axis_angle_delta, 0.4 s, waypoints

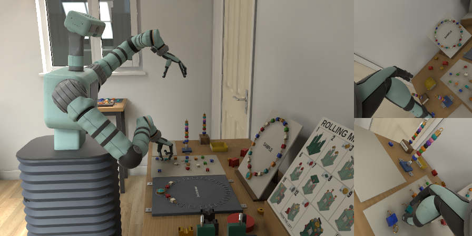R 405 35 13, 0 0 -100, 98 22 0, 13, tips 12 21 104, 12 57 105, 6 36 62. L 457 135 392, 0 0 -100, -100 0 0, 81, tips 13 10 103, 18 -89 104, 3 -90 105. Base. Camera 352 -1386 567, 7 97 -24, 100 -8 -1

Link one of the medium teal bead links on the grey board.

right position: 0.0 0.0 0.0; gripper: 0.4; thumb: 0.0 0.6 0.0; index: 0.0 -0.5 0.0; middle: 0.0 0.0 0.0
left position: 0.0 0.0 0.0
base: 0.0 0.0 0.0
